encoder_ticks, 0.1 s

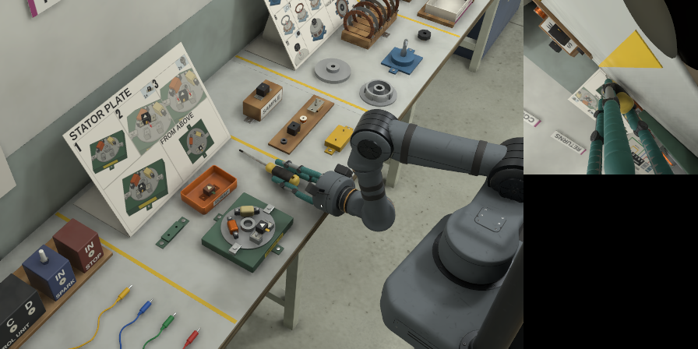R joints 85 -102 87 111 157 117 -125, 604 -77 31, 98 2 -21, -21 -1 -98, 38. Torso joints 770. Base. Camera -126 826 1274, 45 -51 -73, -74 -67 1
3010,889,3041,3305,3832,3377,628,38,770,0,0,2048

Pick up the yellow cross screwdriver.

3025,895,2940,3395,3825,3340,580,22,770,0,0,2048
